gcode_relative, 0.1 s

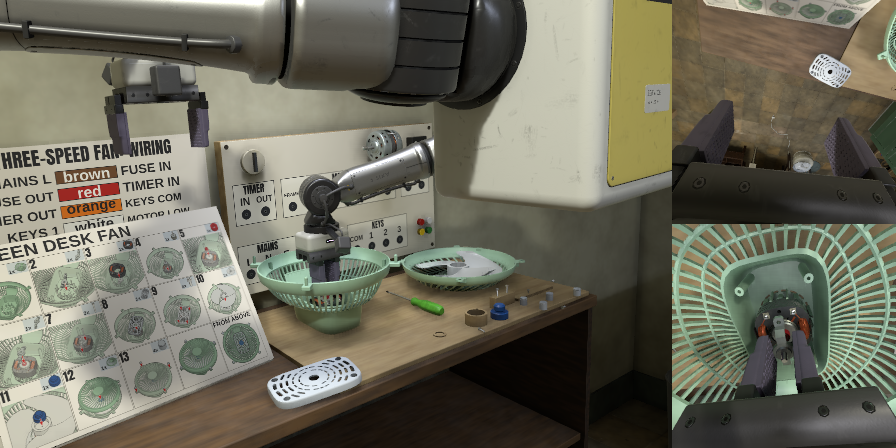R 552 -45 97, 0 0 -100, 7 100 0, 20. L 416 306 402, 0 0 -100, 0 -100 0, 94. Base. Camera -314 591 431, 77 -60 -20, -62 -78 -6

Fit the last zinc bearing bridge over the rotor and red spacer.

T1 G91 G1 X0.4 Y0.0 Z-4.6 A0.0 B0.0 C0.0 S14.1
